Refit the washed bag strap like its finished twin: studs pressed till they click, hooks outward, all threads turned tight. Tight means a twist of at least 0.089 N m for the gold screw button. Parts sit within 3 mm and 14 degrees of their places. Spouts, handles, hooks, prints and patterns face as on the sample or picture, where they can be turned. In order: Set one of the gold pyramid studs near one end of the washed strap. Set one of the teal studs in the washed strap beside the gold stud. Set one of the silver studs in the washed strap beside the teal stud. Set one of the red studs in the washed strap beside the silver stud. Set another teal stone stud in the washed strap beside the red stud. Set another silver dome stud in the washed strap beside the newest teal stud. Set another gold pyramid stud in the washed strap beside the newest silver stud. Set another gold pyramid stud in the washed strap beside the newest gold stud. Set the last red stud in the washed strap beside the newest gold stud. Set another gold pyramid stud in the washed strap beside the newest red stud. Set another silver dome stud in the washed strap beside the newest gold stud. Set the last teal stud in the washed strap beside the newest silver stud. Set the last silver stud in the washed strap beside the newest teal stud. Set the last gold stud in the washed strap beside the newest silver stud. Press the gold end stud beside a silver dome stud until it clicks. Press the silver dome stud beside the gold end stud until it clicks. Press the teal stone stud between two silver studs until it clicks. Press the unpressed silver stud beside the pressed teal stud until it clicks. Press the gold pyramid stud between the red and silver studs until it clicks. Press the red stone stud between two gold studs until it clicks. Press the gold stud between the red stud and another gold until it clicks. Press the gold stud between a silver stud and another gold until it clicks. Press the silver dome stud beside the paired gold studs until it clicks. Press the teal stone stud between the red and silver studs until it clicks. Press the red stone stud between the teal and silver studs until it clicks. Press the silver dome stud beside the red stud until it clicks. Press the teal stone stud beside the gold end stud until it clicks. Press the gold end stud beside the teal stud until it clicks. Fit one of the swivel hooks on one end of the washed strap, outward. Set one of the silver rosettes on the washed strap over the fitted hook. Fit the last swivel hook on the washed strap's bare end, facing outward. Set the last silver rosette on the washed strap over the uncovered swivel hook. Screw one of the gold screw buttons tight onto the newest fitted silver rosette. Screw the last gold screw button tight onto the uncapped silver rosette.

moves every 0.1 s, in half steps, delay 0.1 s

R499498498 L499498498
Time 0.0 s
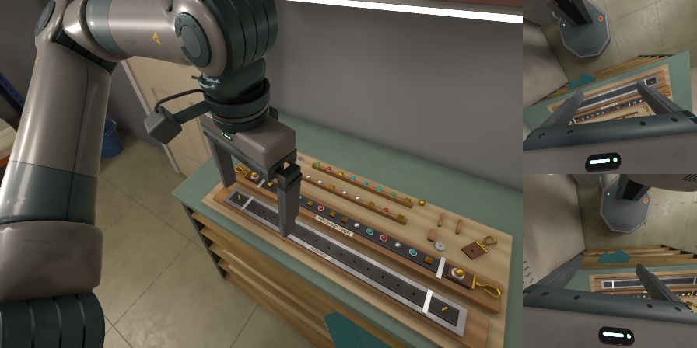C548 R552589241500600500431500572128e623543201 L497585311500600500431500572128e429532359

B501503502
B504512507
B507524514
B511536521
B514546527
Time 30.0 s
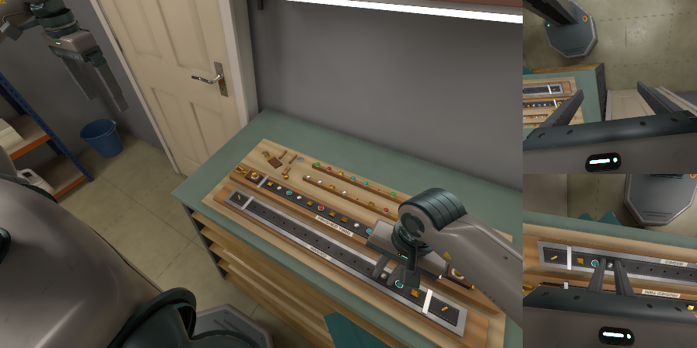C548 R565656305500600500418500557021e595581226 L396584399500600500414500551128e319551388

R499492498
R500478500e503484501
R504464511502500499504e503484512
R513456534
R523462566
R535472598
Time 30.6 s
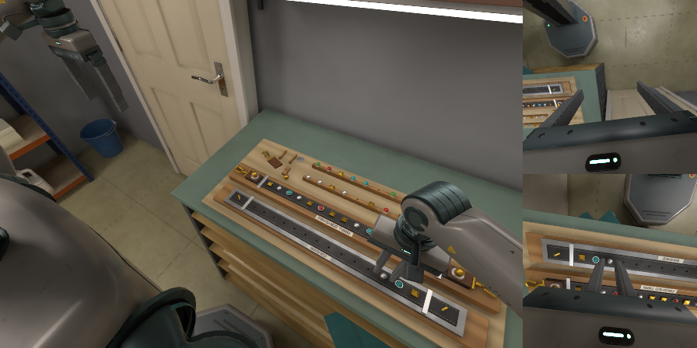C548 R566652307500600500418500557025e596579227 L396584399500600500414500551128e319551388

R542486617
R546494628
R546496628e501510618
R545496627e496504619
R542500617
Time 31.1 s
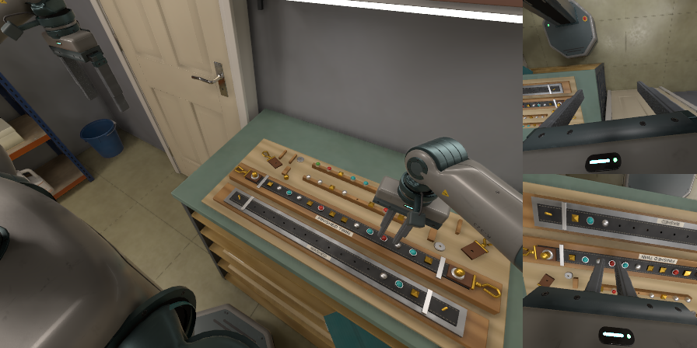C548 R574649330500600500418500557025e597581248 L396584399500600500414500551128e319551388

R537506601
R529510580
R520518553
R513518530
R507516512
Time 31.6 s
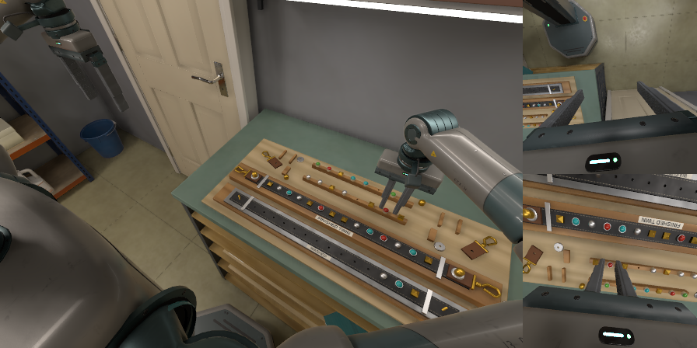C548 R581650350500600500418500557025e595582266 L396584399500600500414500551128e319551388

R503510505
hold
hold
R499498498
hold
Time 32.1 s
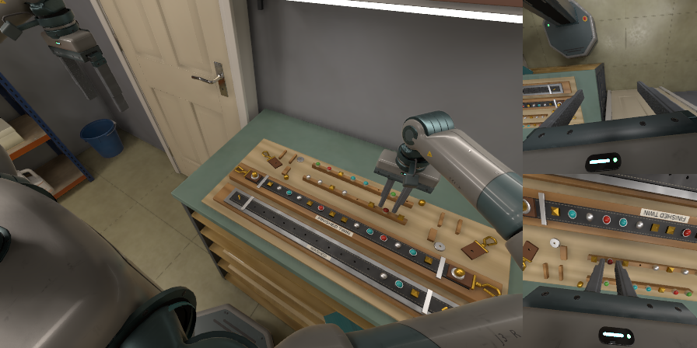C548 R582652352500600500418500557025e595584267 L395584399500600500414500551128e319551388

hold
R501510497
R501522497
R501528497
R499526498
R499518498
R499512498
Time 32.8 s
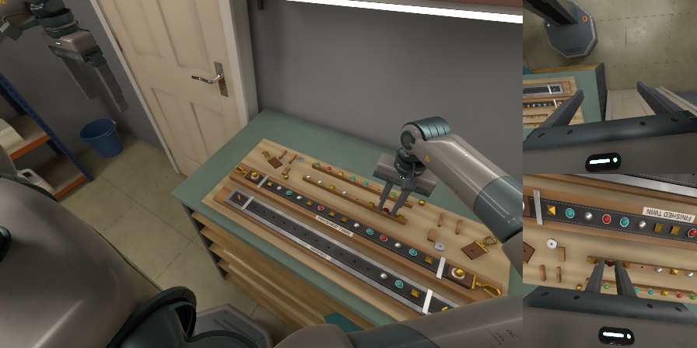C548 R582656352500600500418500557025e595585267 L396584399500600500414500551128e319551388

hold
hold
hold
R499498498498500501475
hold
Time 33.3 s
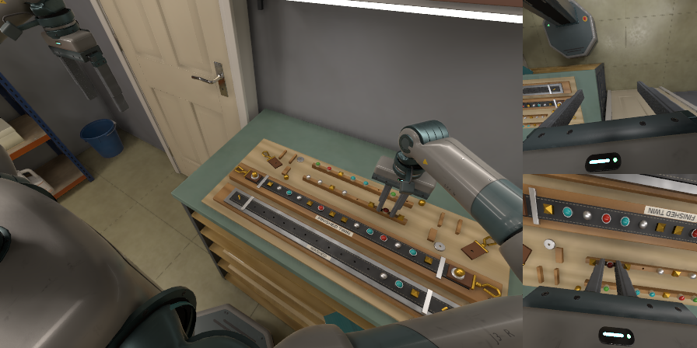C548 R582658352500600500418500557019e595586267 L395584399500600500414500551128e319551388

hold
hold
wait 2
R501492497
R501482497
R497464495
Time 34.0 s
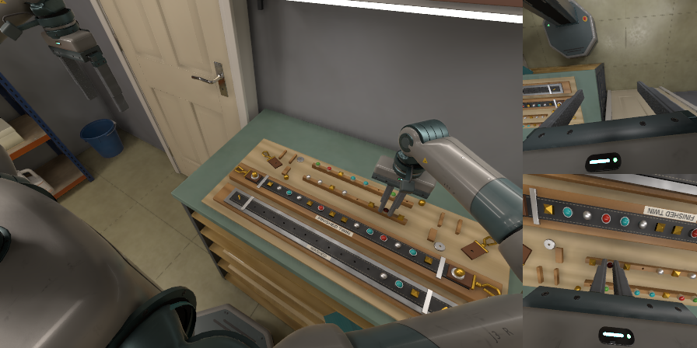C548 R582658352500600500418500557014e595586268 L395584399500600500414500551128e319551388

R493450488
R481442467
R468442442
R454458418
R446476402
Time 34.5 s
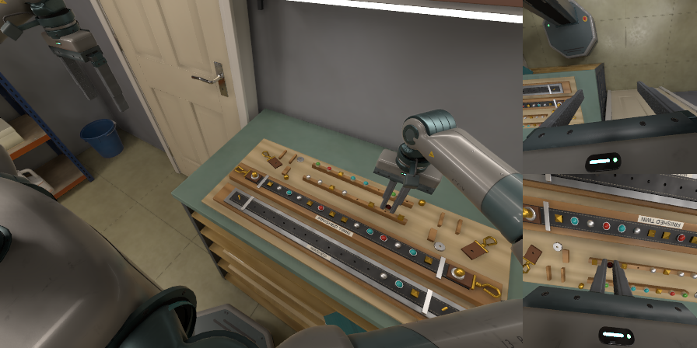C548 R580649348500600500418500557014e596582264 L396584399500600500414500551128e319551388

R440490396
R439496394e506490420
R437500393
R438500395
R442500402
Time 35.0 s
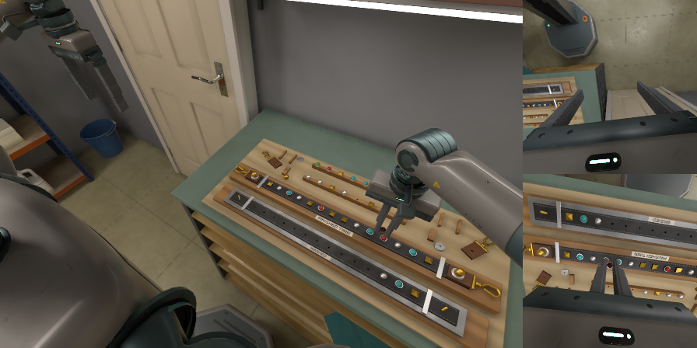C548 R569646328501600500418500557014e597580248 L396584399500600500414500551128e319551388

R451500413
R463502434
R474502453
R484504473
R491504485
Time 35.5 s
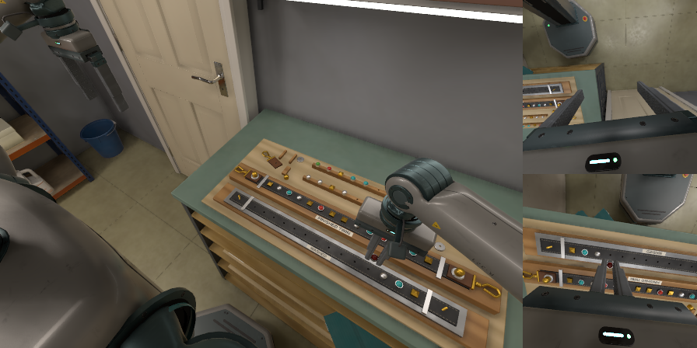C548 R559646311500600500418500557014e597579235 L396584399500600500414500551128e319551388

R496504493
hold
hold
hold
hold
R499512498
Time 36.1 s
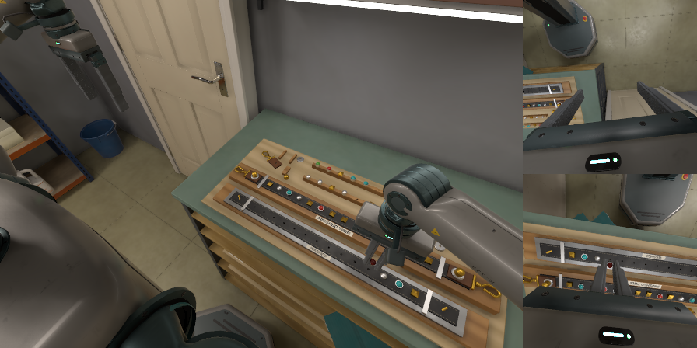C548 R558647310500600500418500557014e597580235 L396584399500600500414500551128e319551388

R499524498
R499532498502498499500
R499530498
R499524498
R499516498
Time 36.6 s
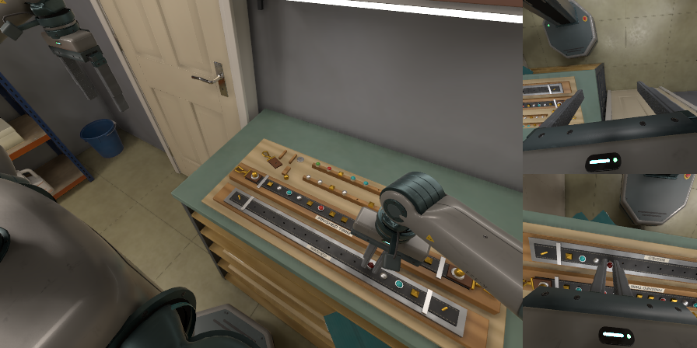C548 R558652310500600500418500557014e597581234 L396584399500600500414500551128e319551388

R499514498
R499514498
R499514498
R499510498
R499506498
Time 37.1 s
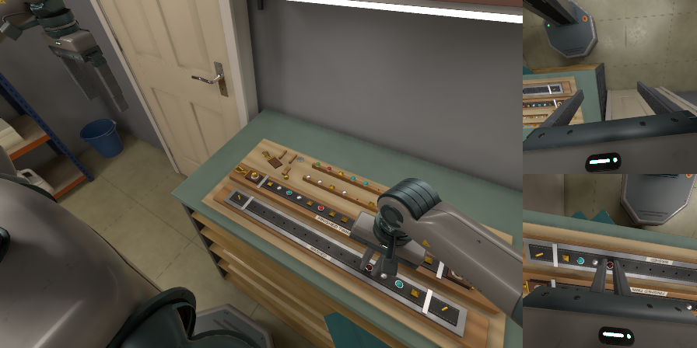C548 R558655310500600500417500556014e596583234 L396584399500600500414500551128e319551388

hold
hold
R499500498500500500510
R499500498500500500508
hold
hold
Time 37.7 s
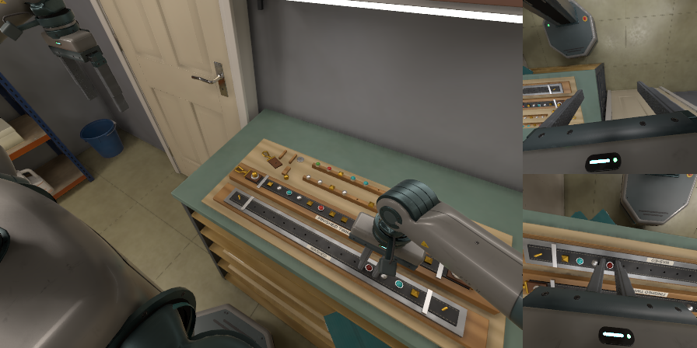C548 R558656310500600500417500556022e596583234 L396584399500600500414500551128e319551388

R499496498
R499484498
R501472502
R506460522
R512458547500500500503e506486545
R519466579e505494579
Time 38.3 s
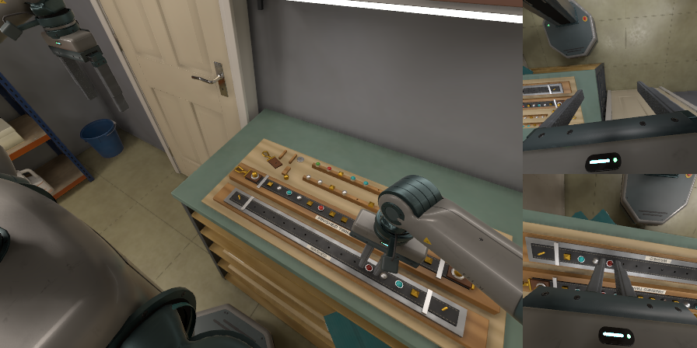C548 R559652312500600500417500556022e597582237 L396584399500600500414500551128e319551388

R526480606e504498600
R529490623
R531496630
R531496630
R533498629
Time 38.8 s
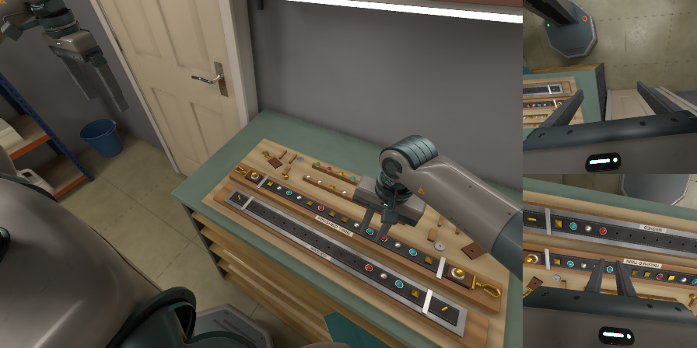C548 R564649332500600500417500556025e597582254 L396584399500600500414500551128e319551388

R533498629
R533498629
R532498628
R531500622
R527504607
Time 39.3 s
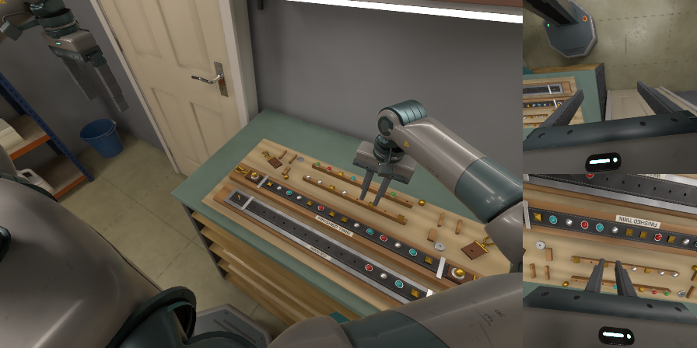C548 R570648358499600499417500556025e593583277 L395584399500600500414500551128e319551388

R524508591
R517514564
R511518542
R505518520
R504514507
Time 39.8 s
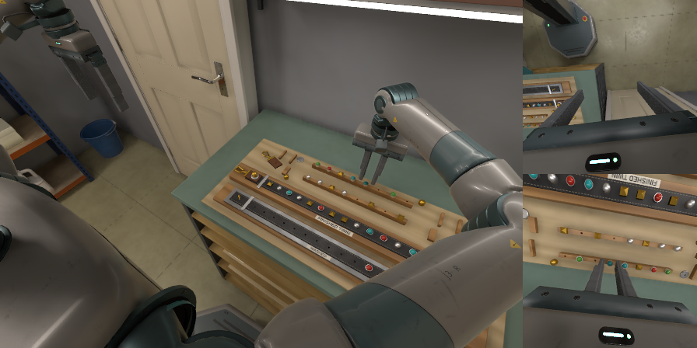C548 R574650376500600499417500556025e587584292 L395584399500600500414500551128e319551388

hold
hold
hold
hold
hold
R501510497
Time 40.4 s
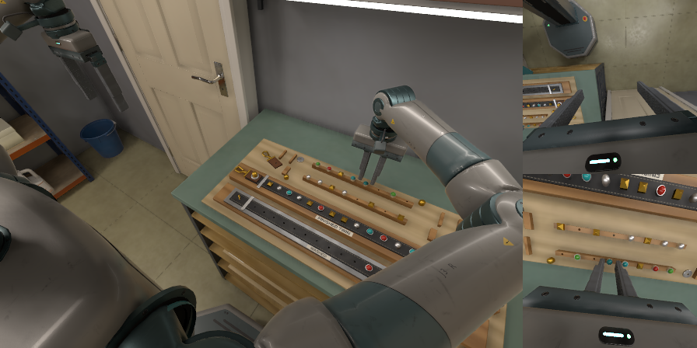C548 R575652377500600500417500556025e586585293 L395584399500600500414500551128e319551387

R502522499
R502528499
R502526499
R501518497
R501512497
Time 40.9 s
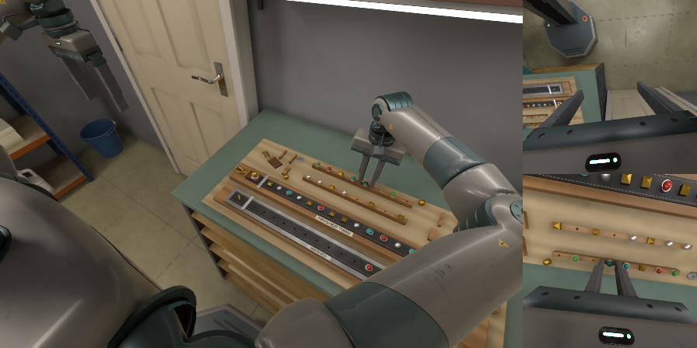C548 R575657378500600500417500556025e586587293 L395584399500600500414500551128e319551387

hold
hold
hold
R499498498500502500475
hold
hold
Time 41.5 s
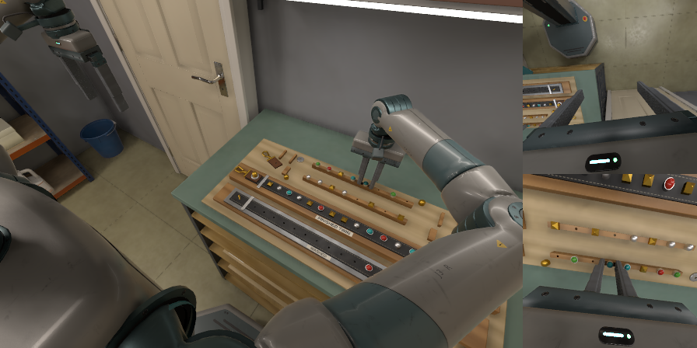C548 R575658378500600500418500557020e586588293 L395584399500600500414500551128e319551387

hold
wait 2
R501490497
R500480496
R498462492
R495448484
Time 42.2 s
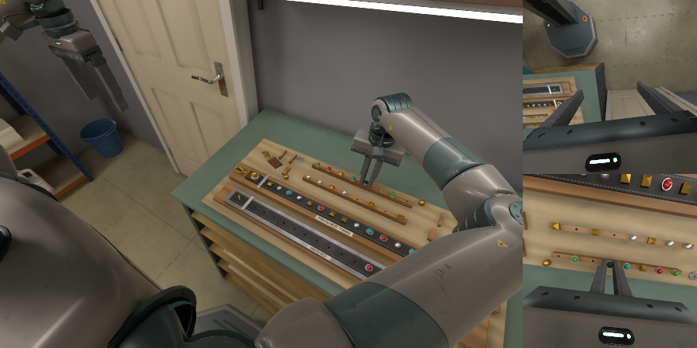C548 R575656377500600500418500557014e586587293 L395584399500600500414500551128e319551387

R485440460e518466471
R472444430
R463460399
R454478376
R451492366
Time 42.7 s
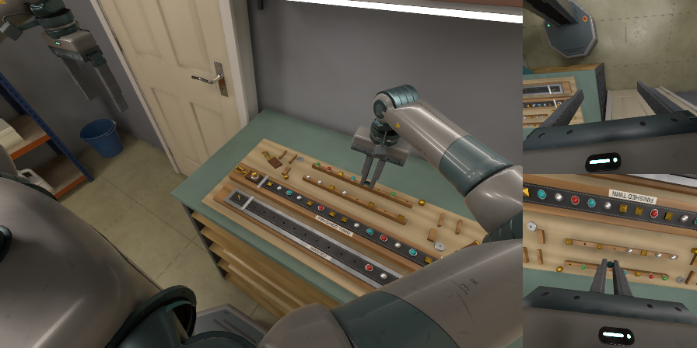C548 R570646366501600501418501557014e590582285 L395584399500600500414500551128e319551387

R449498363
R448500361
R446500362
R447500364
R450500369
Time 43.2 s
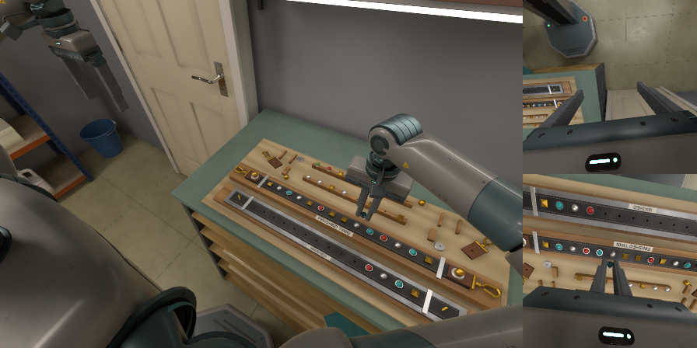C548 R560646339501600501418500557014e596582264 L395584399500600500414500551128e319551388

R455500382
R461502400
R470502422e502490445
R479502445e501492462
R487504466
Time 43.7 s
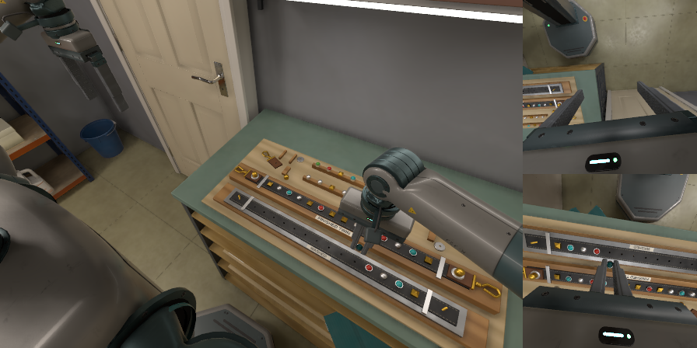C548 R552646317501600500418500557014e597581245 L396584399500600500414500551128e319551388

hold
R496504493
R498502497
hold
hold
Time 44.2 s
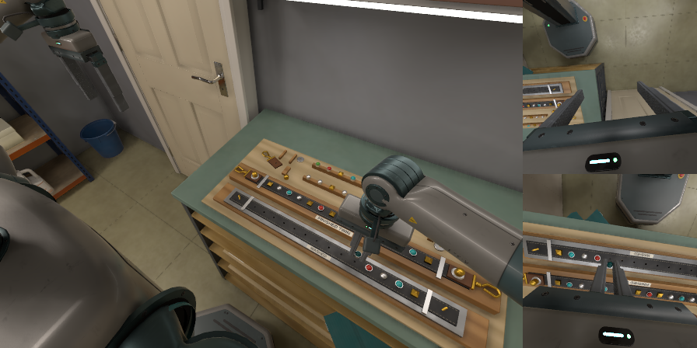C548 R551647315500600500418500557014e597581244 L396584399500600500414500551128e319551388

hold
R499512498
R499524498
R499532498
R499530498
R499522498
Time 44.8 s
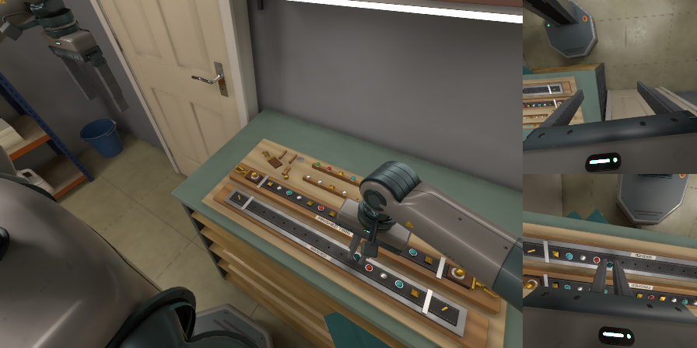C548 R551651315500600500418500557014e597582244 L396584399500600500414500551128e319551388

R499518498
R499514498
R499514498
R501512497
R501510497
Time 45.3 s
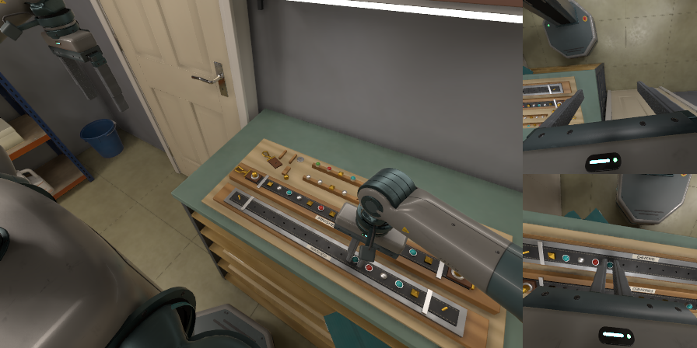C548 R551655315500600500418500557014e597584244 L395584399500600500414500551128e319551388

R499506498
R499504498
hold
hold
R499500498500498500510
R499500498500498500508
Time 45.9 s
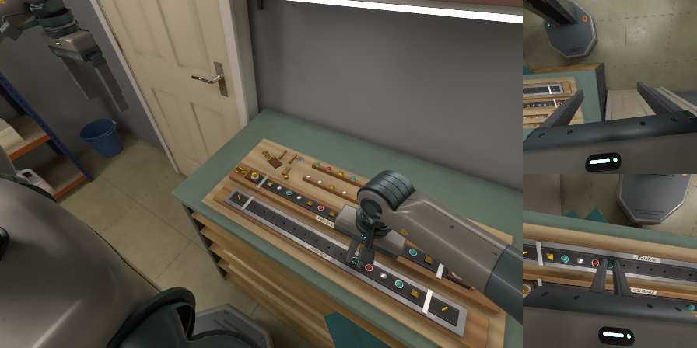C548 R551656315500600500418500557020e597585244 L395584399500600500414500551128e319551388

hold
hold
R499490498
R499478498
R502464511
R503458533
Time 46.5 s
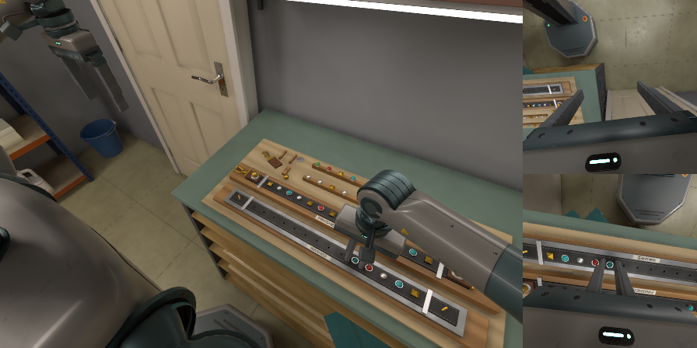C548 R551654315500600500417500556022e597584244 L396584399500600500414500551128e319551388

R507462563500500500503
R509474590
R512486609
R511492617e489500607
R512496621
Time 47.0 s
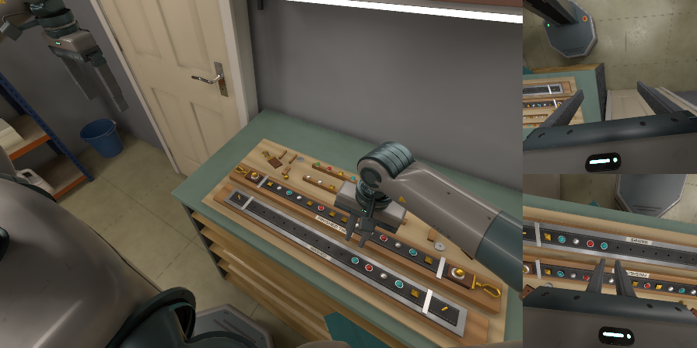C548 R553649328500600500417500556022e597583256 L396584399500600500414500551128e319551388

R512498618
R513498620
R513498620
R512500614
R511506601
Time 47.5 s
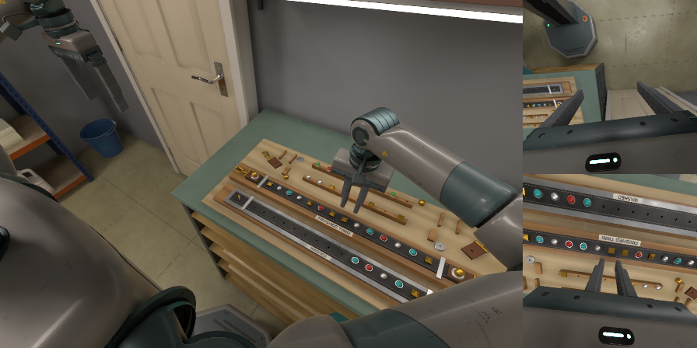C548 R555648353500600499417500556025e593584277 L395584399500600500414500551128e319551388

R509512578
R506516552
R504518530
R501514513
R500510504
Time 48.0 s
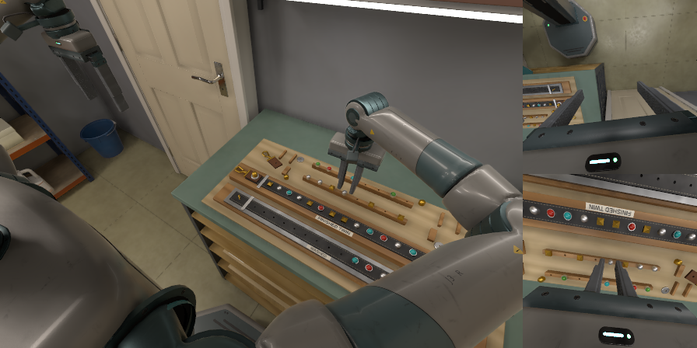C548 R557651369500600499418500557025e587586290 L395584399500600500414500551128e319551387

hold
hold
hold
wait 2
R501510497
R501522497
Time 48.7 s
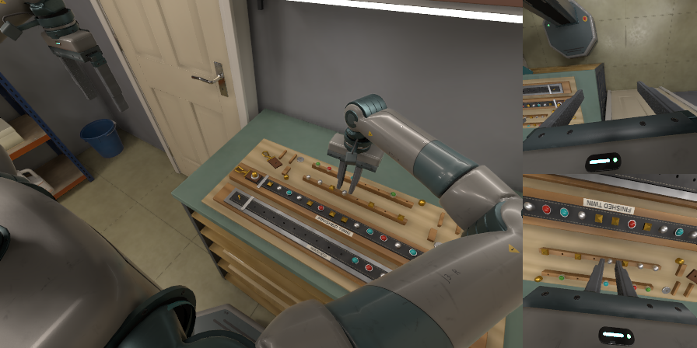C548 R557652370500600500417500556025e587586290 L395584399500600500414500551128e319551387

R501530497
R501526497
R501518497
R501512497
hold
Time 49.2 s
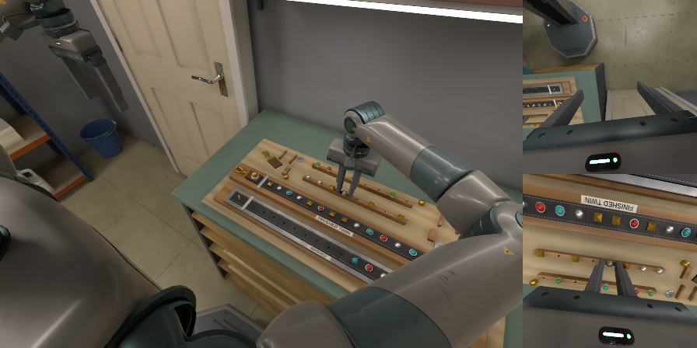C548 R557657370500600500417500556025e587588290 L395584399500600500414500551128e319551387

hold
hold
R501498497501502502475
hold
hold
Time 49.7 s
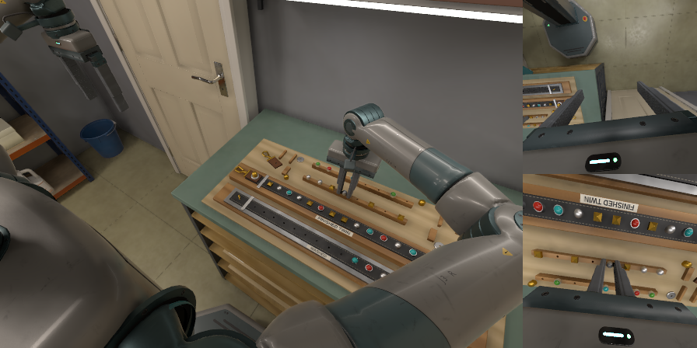C548 R557658370500600500418500557013e587589290 L395584399500600500414500551128e319551387

R501498497500500500500
hold
hold
R499490498
R499480498
R499464494
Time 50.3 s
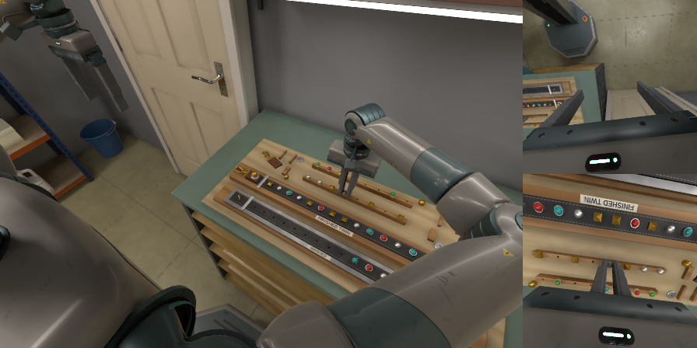C548 R557658369500600500418500557013e587589290 L395584399500600500414500551128e319551387

R496450486
R491442461
R483442436
R476458405
R470476383
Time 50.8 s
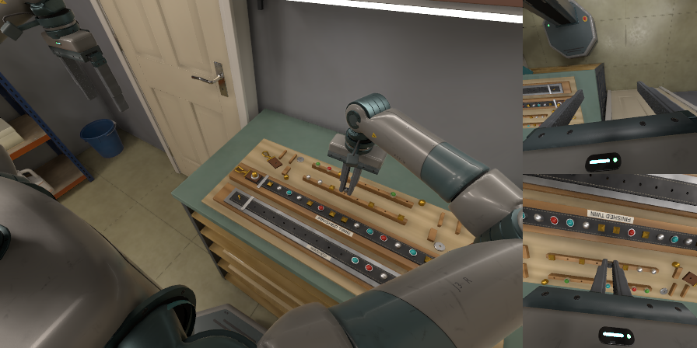C548 R555648363500600501418500557013e589585286 L395584399500600500414500551128e319551387

R469490370e529492408
R467498366e525492408
R465500367
R465500372
R469500386
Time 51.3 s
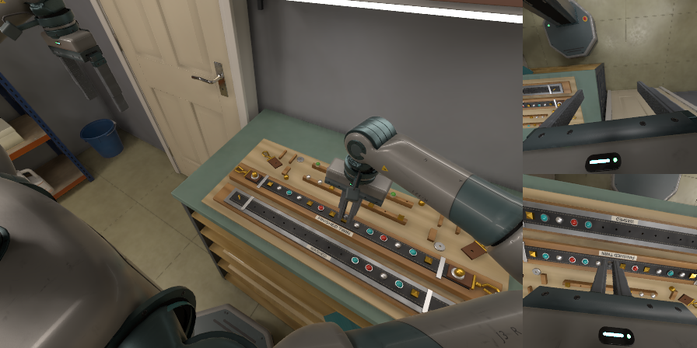C548 R548646336500600501418500557013e596582265 L395584399500600500414500551128e319551387

R474502401
R481502425
R486502445
R492504467
hold
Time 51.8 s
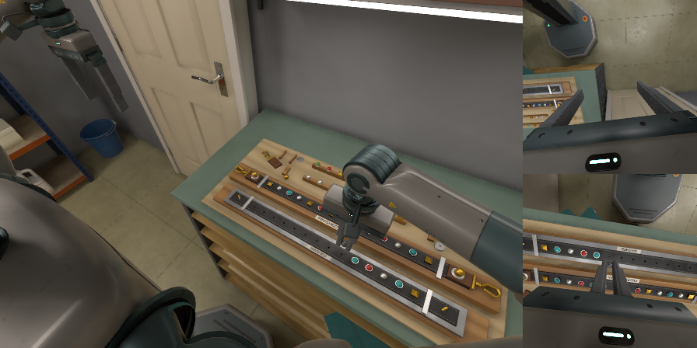C548 R545646321500600500418500557013e597582255 L395584399500600500414500551128e319551388

R498504492
hold
hold
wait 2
R499512498
R499526498
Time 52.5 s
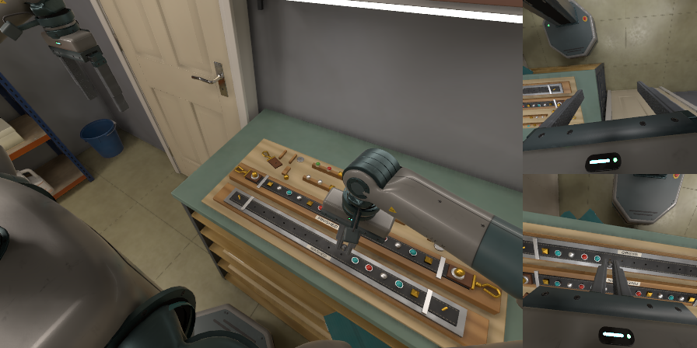C548 R544647320500600500418500557013e597583253 L395584399500600500414500551128e319551388

R499532498
R499530498
R501522497
R501518497
R501514497
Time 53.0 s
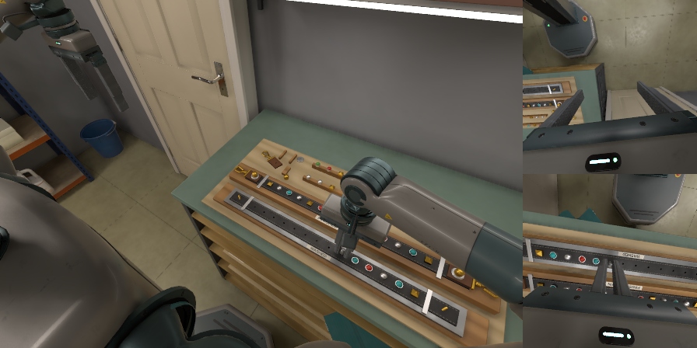C548 R544653320500600500418500557013e597586253 L396584399500600500414500551128e319551388

R500514500
R500512500
R499512498
hold
hold
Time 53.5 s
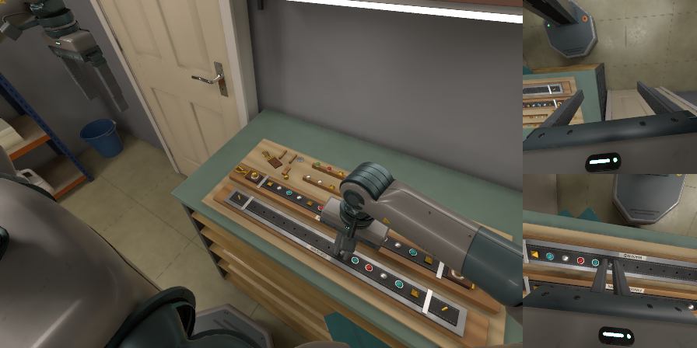C548 R544656320500600500418500557013e596587253 L395584399500600500414500551128e319551388

hold
R499500498500500500510
R499500498500500500508
R499496498
R502482499
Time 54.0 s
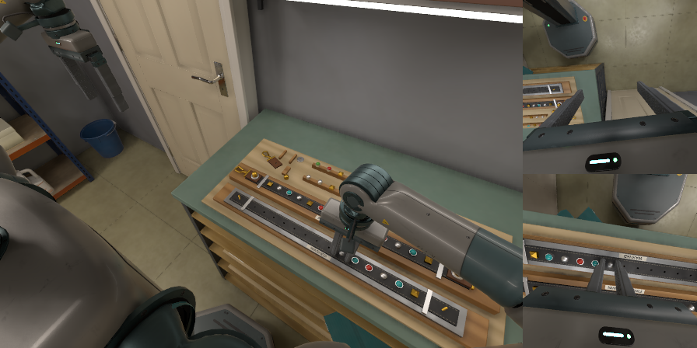C548 R544656320500600500418500557021e596587253 L395584399500600500414500551128e319551388

R505468501500500500504
R526458512
R550458526
R585468545e503474498
R609482558e503480501
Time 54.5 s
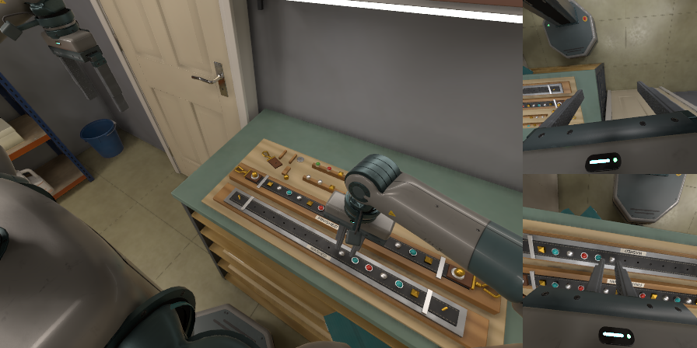C548 R549650323500600500418500557025e597584252 L395584399500600500414500551128e319551388

R626492567e501488509
R630496569e500492516
R630498569
R623500566
R610502560
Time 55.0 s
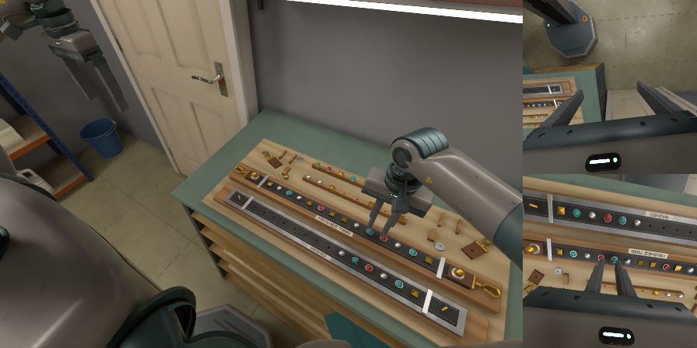C548 R574649337499600499418499557025e597582256 L396584399500600500414500551128e319551388

R594506549
R568514536
R546518522
R523518512
R510514506
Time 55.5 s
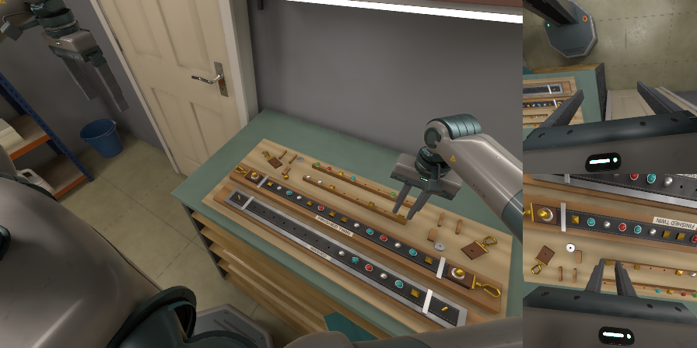C548 R590651345499600499418499557025e596583261 L396584399500600500414500551128e319551388

hold
hold
hold
hold
hold
R499510498
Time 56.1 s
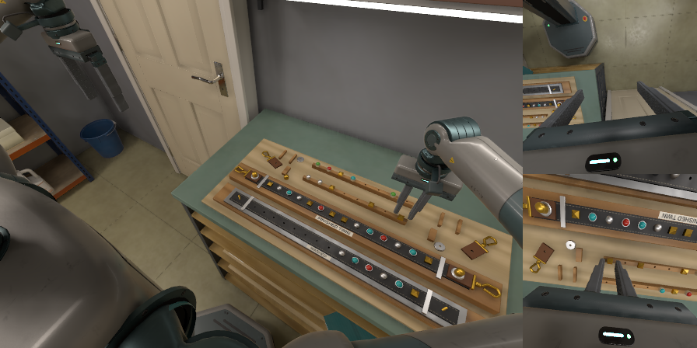C548 R591652346500600500418500557025e596583261 L396584399500600500414500551128e319551387

R499522498
R499530498
R499526498502500499500
R499518498
R499510498
